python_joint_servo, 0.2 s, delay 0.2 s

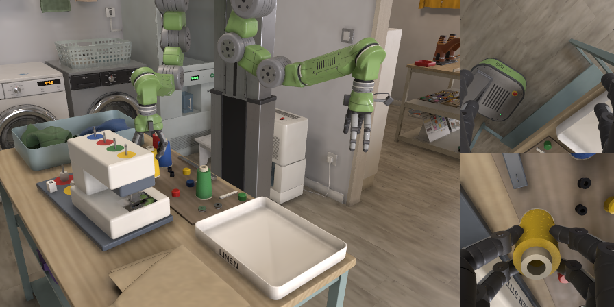R joints -34 -12 39 79 130 134 13, 391 17 883, 0 0 -100, -88 48 0, 24, tips 19 -20 145, 18 20 145, -18 19 145, -18 -20 145. L joints 95 -22 78 57 119 149 -123, 47 587 997, 0 0 -100, 84 55 0, 126, tips 18 74 147, 18 -74 147, -18 -74 147, -18 74 147. Torso joints 797. Base. Camera 1152 1040 1422, -70 -60 -39, -66 75 1
right.servo_j([-0.600, -0.211, 0.679, 1.383, 2.274, 2.345, 0.227])
right.gripper.move(0.024)
right.move_thumb(0.019, -0.020, 0.145)
right.move_index(0.018, 0.020, 0.145)
right.move_middle(-0.018, 0.019, 0.145)
right.move_ring(-0.018, -0.020, 0.145)
left.servo_j([1.658, -0.391, 1.364, 1.002, 2.075, 2.603, -2.145])
left.gripper.move(0.126)
left.move_thumb(0.018, 0.074, 0.147)
left.move_index(0.018, -0.074, 0.147)
left.move_middle(-0.018, -0.074, 0.147)
left.move_ring(-0.018, 0.074, 0.147)
torso.move(0.797)
base.move(0.000, 0.000, 0.000)

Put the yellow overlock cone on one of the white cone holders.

right.servo_j([-0.342, -0.164, 0.866, 1.238, 2.148, 2.521, -0.185])
right.gripper.move(0.009)
right.move_thumb(0.019, -0.009, 0.141)
right.move_index(0.018, 0.005, 0.140)
right.move_middle(-0.018, 0.004, 0.140)
right.move_ring(-0.018, -0.005, 0.140)
left.servo_j([1.658, -0.390, 1.363, 1.002, 2.075, 2.602, -2.144])
